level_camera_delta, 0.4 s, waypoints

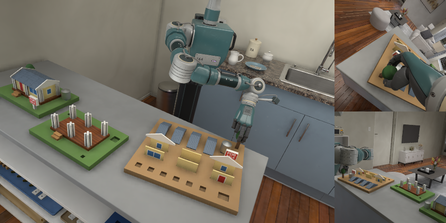R 417 589 824, 0 100 -1, -33 -1 -94, 40, tips 15 18 124, 24 73 125, 6 73 126, -10 41 63, -22 40 57. Base. Camera 1538, 8 53 85, 99 -15 0

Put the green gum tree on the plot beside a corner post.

R484449502500501500485t500503500i500499500m500499499r500500500l500500500 B500500500
